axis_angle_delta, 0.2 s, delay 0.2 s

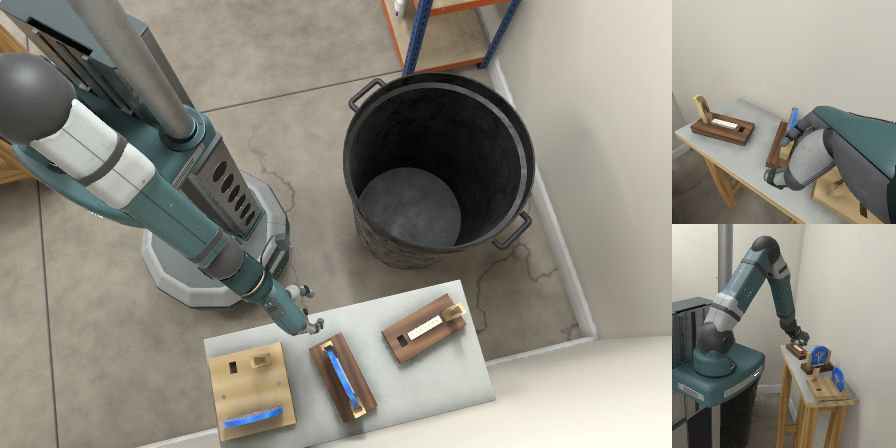R 99 551 1045, -37 32 -87, 65 76 0, 26, tips 15 19 124, 15 75 125, 6 44 74. Base. Camera 150 636 1994, -22 -13 -97, -49 87 -1

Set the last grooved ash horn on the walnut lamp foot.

position: 0.2 -0.1 0.0; rotation: 0.24 0.97 -0.02 0.1; gripper: 2.5; thumb: 0.0 0.1 0.0; index: 0.0 0.0 0.0; middle: 0.0 0.0 0.0
base: 8.9 -0.5 -6.9
